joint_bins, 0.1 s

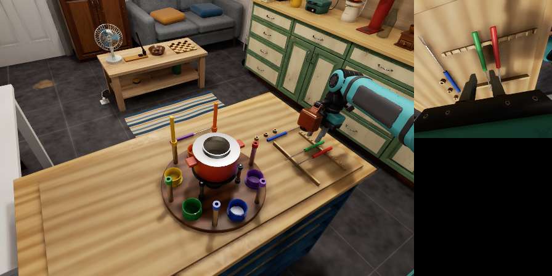R joints 32 -1 103 11 83 -118, 562 -266 92, 2 21 -98, -100 10 0, 29. Camera 223 486 726, 59 -43 -68, -57 -82 3

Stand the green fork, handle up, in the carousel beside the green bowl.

128 127 129 127 127 128 67
